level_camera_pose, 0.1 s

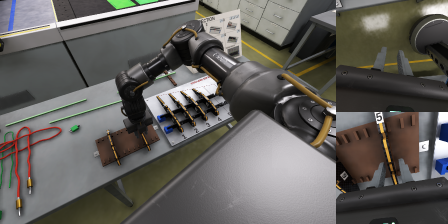R -122 648 376, 0 100 0, 88 0 47, 32. L -547 550 -111, 0 100 0, 99 0 13, 26. Base. Camera 1523, 0 79 61, 100 0 0
R469662344500600500588500547032 L363637222500600500599500513026 B500500500

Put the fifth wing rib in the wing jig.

R469662344500600500588500547000
